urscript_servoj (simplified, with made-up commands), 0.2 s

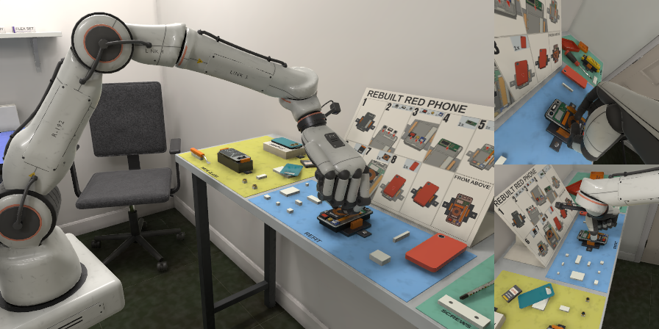R joints 24 26 86 -62 78 69, 587 -373 35, -3 1 -100, -17 -99 0, 0, tips 25 51 156, 26 83 159, 9 61 95, -14 57 85, -30 57 77. Torso joints 369. Camera -74 -772 433, 64 68 -35, 72 -69 -2
servoj([0.4229, 0.4456, 1.4939, -1.0778, 1.3538, 1.2034])
rq_move(255)
set_thumb([0.025, 0.051, 0.156])
set_index([0.026, 0.083, 0.159])
set_middle([0.009, 0.061, 0.095])
set_ring([-0.014, 0.057, 0.085])
set_little([-0.030, 0.057, 0.077])
set_torso([0.369])

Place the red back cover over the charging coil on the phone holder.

servoj([0.4245, 0.4320, 1.4620, -1.0804, 1.3975, 1.1538])
rq_move(115)
set_thumb([0.023, -0.007, 0.177])
set_index([0.020, 0.146, 0.177])
set_middle([0.009, 0.061, 0.101])
set_ring([-0.014, 0.055, 0.090])
set_little([-0.030, 0.057, 0.082])
